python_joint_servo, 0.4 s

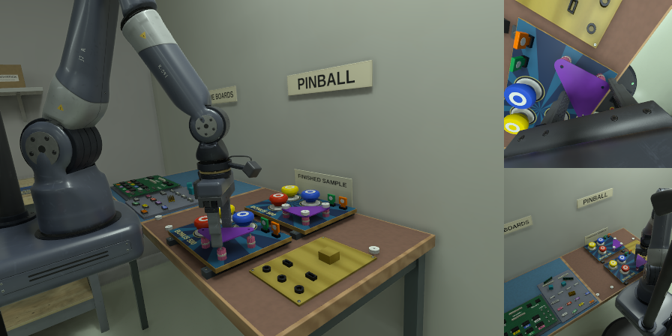R joints 40 32 119 0 29 5, 293 -198 57, 0 0 -100, -71 -71 0, 73. Torso joints 495. Base. Camera 12 -725 312, 56 80 -21, 80 -59 -9
arm.servo_j([0.703, 0.563, 2.070, -0.007, 0.511, 0.092])
arm.gripper.move(0.073)
torso.move(0.495)
base.move(0.000, 0.000, 0.000)

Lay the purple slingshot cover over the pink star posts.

arm.servo_j([0.703, 0.576, 2.064, -0.008, 0.504, 0.092])
arm.gripper.move(0.069)
